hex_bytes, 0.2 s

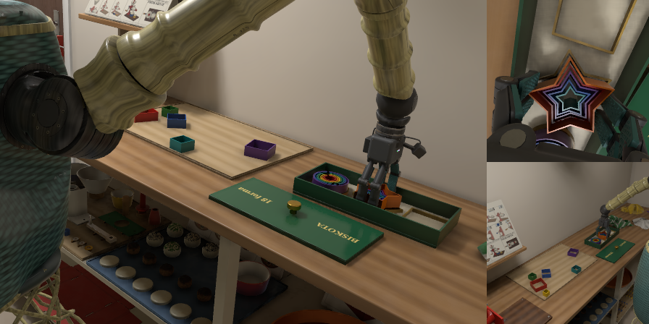R 364 491 1099, 0 100 0, -61 0 -79, 91. Base. Camera 533, 3 37 93, 100 -9 0

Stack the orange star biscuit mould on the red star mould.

7F47FA8758107FE800378800800800
